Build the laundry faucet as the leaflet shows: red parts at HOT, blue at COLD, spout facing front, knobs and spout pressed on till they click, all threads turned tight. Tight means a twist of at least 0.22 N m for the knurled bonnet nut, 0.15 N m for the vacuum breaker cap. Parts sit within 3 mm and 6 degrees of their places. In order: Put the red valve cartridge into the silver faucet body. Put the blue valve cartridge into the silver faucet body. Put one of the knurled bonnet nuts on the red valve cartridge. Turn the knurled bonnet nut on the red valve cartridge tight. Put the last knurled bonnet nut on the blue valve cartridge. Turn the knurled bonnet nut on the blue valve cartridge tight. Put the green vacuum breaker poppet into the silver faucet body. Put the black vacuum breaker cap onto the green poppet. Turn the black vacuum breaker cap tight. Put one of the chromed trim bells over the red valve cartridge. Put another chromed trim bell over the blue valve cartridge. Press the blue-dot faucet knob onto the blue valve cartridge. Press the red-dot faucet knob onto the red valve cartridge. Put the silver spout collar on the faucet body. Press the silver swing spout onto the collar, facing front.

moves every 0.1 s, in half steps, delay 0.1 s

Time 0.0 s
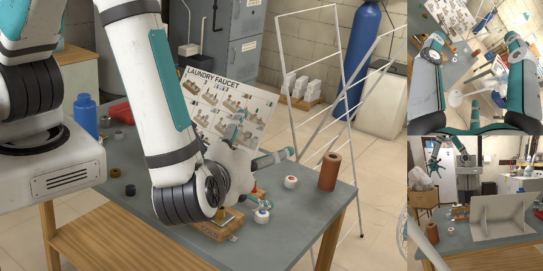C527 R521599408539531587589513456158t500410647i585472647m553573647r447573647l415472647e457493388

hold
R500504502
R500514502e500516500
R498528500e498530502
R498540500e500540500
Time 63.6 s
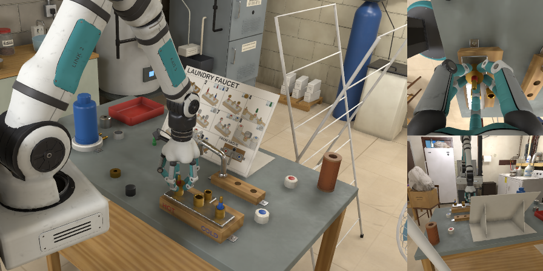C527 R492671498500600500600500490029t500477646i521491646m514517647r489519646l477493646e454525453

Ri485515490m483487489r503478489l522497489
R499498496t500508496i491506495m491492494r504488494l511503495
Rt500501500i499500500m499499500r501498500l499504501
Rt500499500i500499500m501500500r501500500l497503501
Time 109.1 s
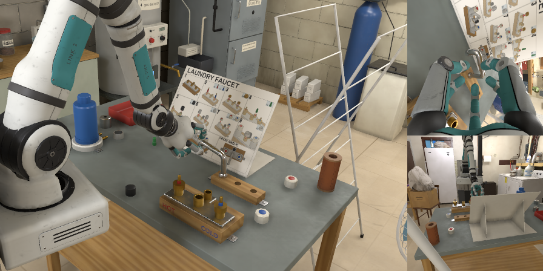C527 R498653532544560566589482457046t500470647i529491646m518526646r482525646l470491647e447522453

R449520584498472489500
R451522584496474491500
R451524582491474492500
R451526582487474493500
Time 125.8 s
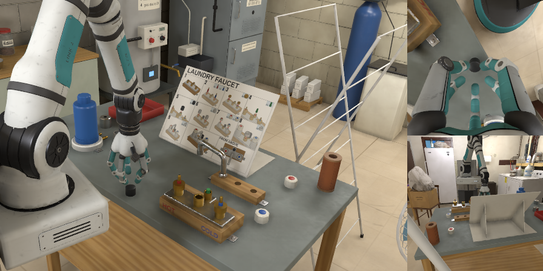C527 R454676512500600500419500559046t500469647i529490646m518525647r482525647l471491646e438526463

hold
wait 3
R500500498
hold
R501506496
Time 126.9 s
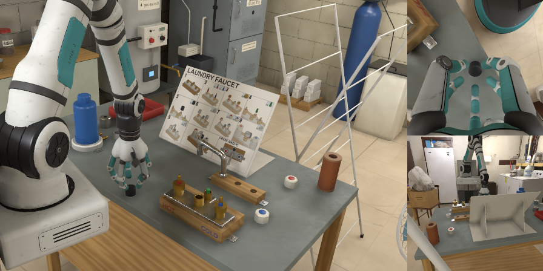C527 R454681512500600500419500559050t500467647i531490646m519527646r481527647l469490646e439528466

R498524498502500500500
R500514498
R500506498
hold
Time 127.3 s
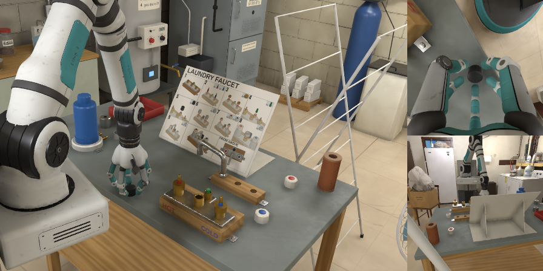C527 R454686512500600500419500559050t500467647i531490646m519527646r481527647l469490646e440531470

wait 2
Rt500504500i497501500m498497500r502497500l503501500
Rt500506500i496502500m497496500r503495500l505501500
hold
Rt500506500i496502500m497496500r503495500l505501500
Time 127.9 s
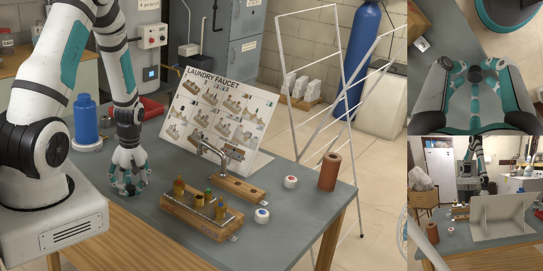C527 R454686512500600500419500559045t500470647i529490646m518525647r482525647l471491647e440531470

Rt500505500i496501500m497496500r503495500l505502500
Rt500505500i496501500m497496500r504496500l505502500
Rt500506500i495501500m497496500r504495500l505502500
Rt500505500i495501500m497496500r504495500l505502500
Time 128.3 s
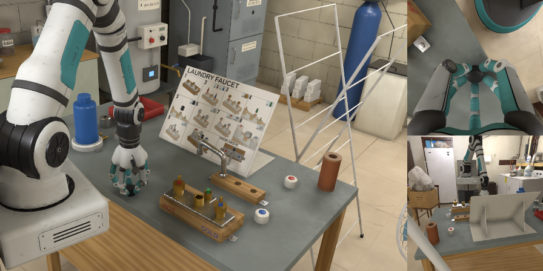C527 R454686512500600500419500559032t500477647i525492647m515520647r486519647l477492647e440531470

Rt500501499i495501500m497496500r501499499l505502500
Rt500500499i495502500m500500499l501500500
Rt500506497i496502497m497495497r504494496l505502497
Rt500510497i492503496m494492495r507489495l509503495
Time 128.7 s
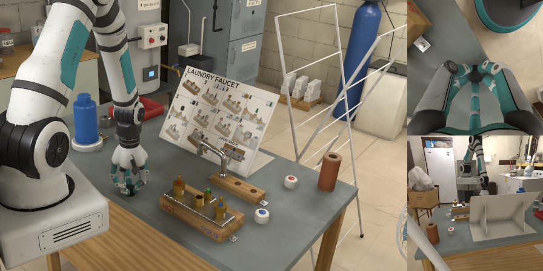C527 R454686512500600500419500559030t500478647i521493648m514519647r487519647l479493648e440531470

Rt500510496i491503494m493490494r508488494l512504494
Rt500508497i492502496m494492496r507490495l509503496
R501488496
R501472496
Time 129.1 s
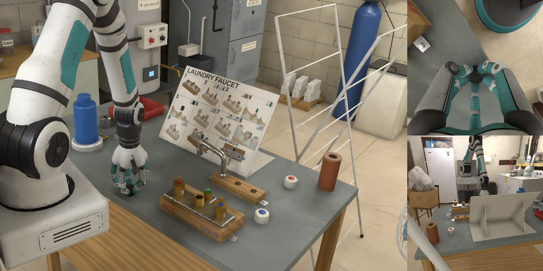C527 R454686512500600500419500559027t500480647i521493646m513518646r488518647l480494647e440531470

R507454497502494498500
R517442497507486497500
R536438495509478496500
R558440495512472492500
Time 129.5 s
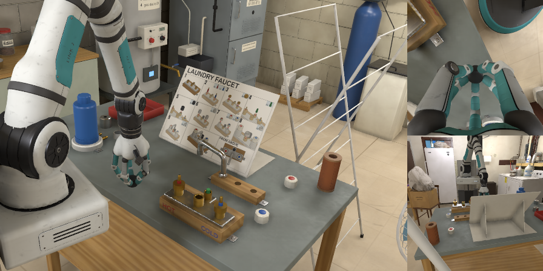C527 R457676512501600504415499553027t500480647i521493646m513518647r488518647l480494647e439526463

R570442496512470490500
R575444495513470488500
R576444495509468487500
R577446493504468489500t500509496i492504496m493491495r506489495l510503495
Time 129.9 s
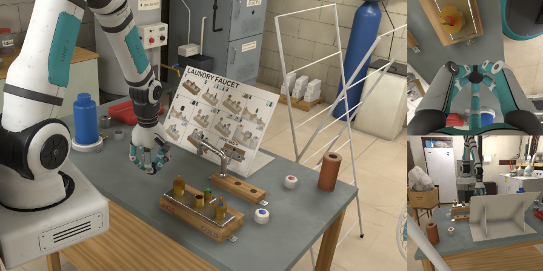C527 R472663511507599514405502532027t500480647i521493646m513518647r488518647l480494647e440520451

R578450489500468490500i491504495m492490494r507488494l511504494
R579458481494468491500t500510495i489504494m492489494r508487493l513504493
R581468471491468494500
R581482463486468499500
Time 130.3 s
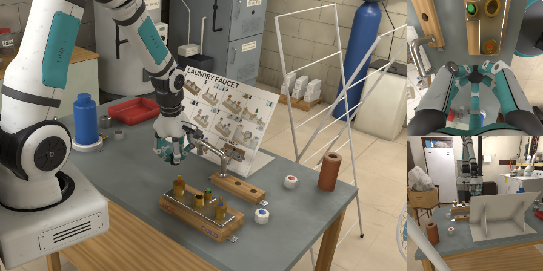C527 R490654509510599514401509508026t500480647i520493646m513518647r488517647l480493647e442517444

R580492455485468503500i490504495
R578500448485470505500
R569512449484472507500
R556528456488472508500
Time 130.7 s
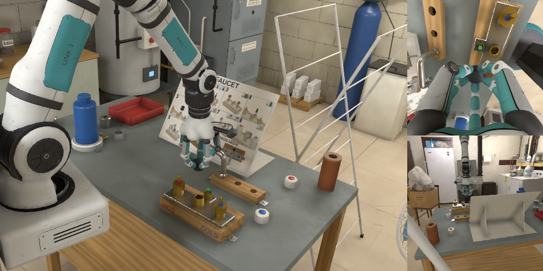C527 R507653498504600505401505484026t500480647i520493646m513518647r488517647l480493646e450519443

R535538470493480505500
R513540484496492501500
R501528494498498500500
R498512498
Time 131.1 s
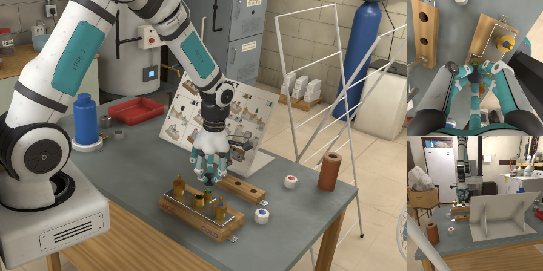C527 R513661493500600500404500472026t500480647i520494646m513518647r488517647l480493646e458524447

hold
hold
R500510500
R500524500
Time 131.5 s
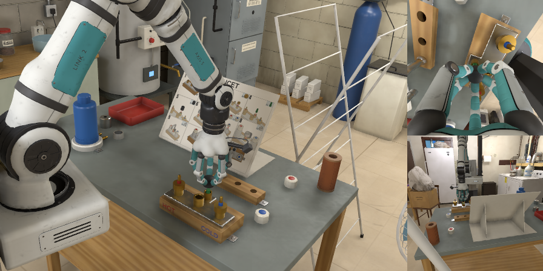C527 R513662493500600500404500472026t500480647i520494646m513518647r488517647l480493646e459525448

R500530500l512505494
R498528498
R498522498
R498514498
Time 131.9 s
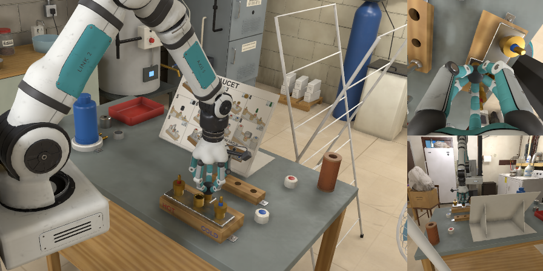C527 R513668494500600500404500472026t500480647i520494646m513518647r488517647l480494647e462528450

R498506498
hold
hold
R498500498500516500500
